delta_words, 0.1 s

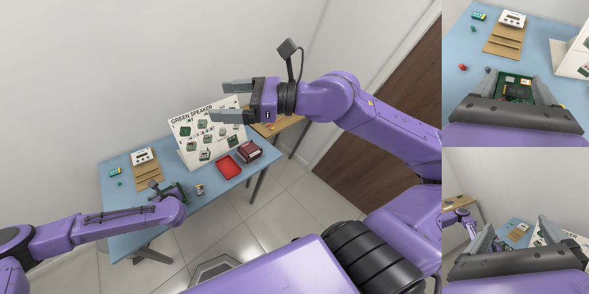R 3 184 313, -93 21 30, 27 -14 95, 94. L -244 602 290, -44 62 65, 82 0 57, 72. Base. Head -19 48. Camera 696, 0 74 67, 100 0 0

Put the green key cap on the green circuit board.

R right 0 L left 51 up 15 away 11 tipnear 1 ccw 3 close 9
